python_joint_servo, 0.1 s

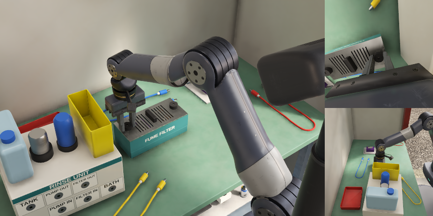R joints -4 45 67 0 68 -169, 598 35 99, 0 0 -100, 13 99 0, 27. Torso joints 424. Base. Camera -229 624 1037, 57 -50 -65, -67 -75 0
arm.servo_j([-0.062, 0.791, 1.161, 0.004, 1.191, -2.946])
arm.gripper.move(0.027)
torso.move(0.424)
base.move(0.000, 0.000, 0.000)

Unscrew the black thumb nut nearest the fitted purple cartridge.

arm.servo_j([-0.062, 0.790, 1.165, 0.003, 1.189, -2.945])
arm.gripper.move(0.042)
